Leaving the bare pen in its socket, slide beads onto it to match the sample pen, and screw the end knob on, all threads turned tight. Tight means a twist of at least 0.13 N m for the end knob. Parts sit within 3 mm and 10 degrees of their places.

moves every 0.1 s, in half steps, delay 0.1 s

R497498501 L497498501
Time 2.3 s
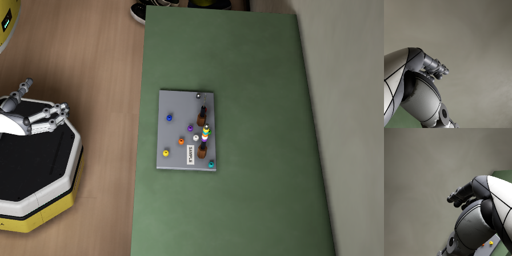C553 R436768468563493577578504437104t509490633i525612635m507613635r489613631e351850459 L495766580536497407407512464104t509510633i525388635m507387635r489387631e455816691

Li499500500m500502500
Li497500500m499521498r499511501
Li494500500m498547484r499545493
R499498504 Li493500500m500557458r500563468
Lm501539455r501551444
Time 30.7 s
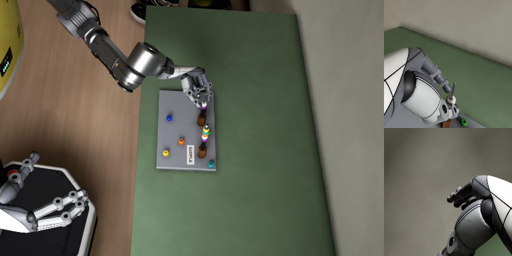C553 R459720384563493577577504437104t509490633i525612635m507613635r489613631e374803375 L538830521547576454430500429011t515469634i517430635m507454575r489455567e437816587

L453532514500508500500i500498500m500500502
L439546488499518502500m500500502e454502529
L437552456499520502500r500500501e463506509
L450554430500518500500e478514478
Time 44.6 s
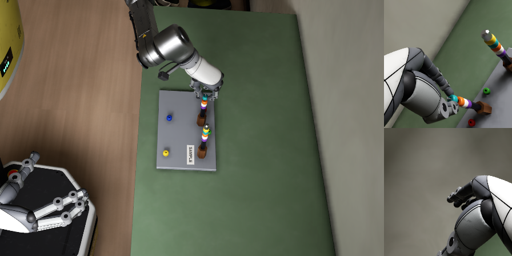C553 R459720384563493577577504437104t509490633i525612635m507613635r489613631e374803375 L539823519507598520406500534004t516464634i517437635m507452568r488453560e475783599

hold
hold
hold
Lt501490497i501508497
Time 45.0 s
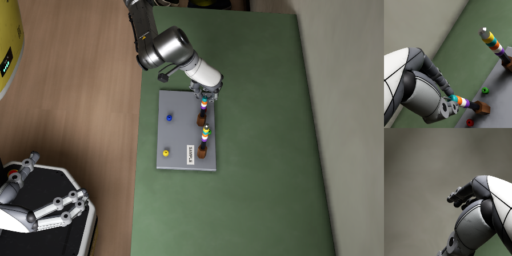C553 R459720384563493577577504437104t509490633i525612635m507613635r489613631e374803375 L539824519507598520406500534004t516464634i517437635m507452568r488453560e475783599

Lt500497499i500503499
Lt500501500i500499500
hold
Lt500501500
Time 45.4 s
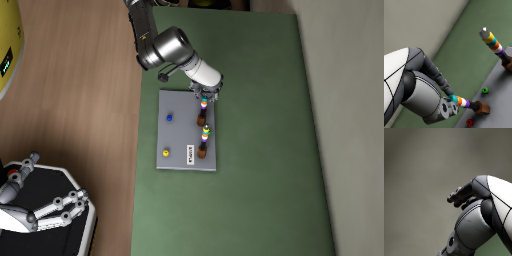C553 R459720384563493577577504437104t509490633i525612635m507613635r489613631e374803375 L539824519507598520406500534006t516466634i517435635m507452568r488453560e475783599

Li500499500
Lt500503500i500497500
Lt499504500i499496500
Lt499503500i499496500m500500502r500501502
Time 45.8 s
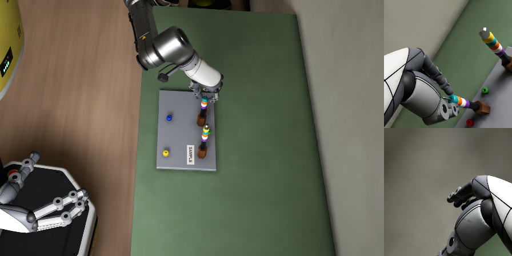C553 R459720384563493577577504437104t509490633i525612635m507613635r489613631e374803375 L539824519507598520406500534009t516468634i517434635m507452568r488453560e475783599

Lt500501500i499497500m500502504r501503506
L497498501498500499500i500498500m500503505r501503507
L494498494493494502500t500501500i500497500m500502505r500502507
L490498486488488504500m499499507r500500505
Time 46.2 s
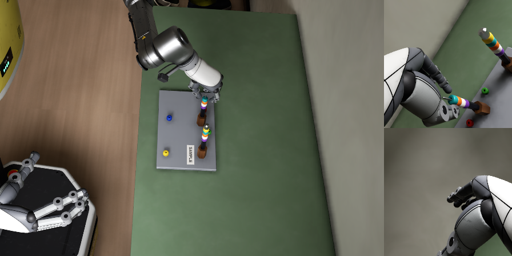C553 R459720384563493577577504437104t509490633i525612635m507613635r489613631e374803375 L538824518506598518405500532012t515470634i517429635m507454574r489456568e474784598

L482498471481482506500m499498505r500500503
L475500462477478505500t500501500m499499504r500500502
L466506457473476506500m500500502
L463510460473474506500e472542476
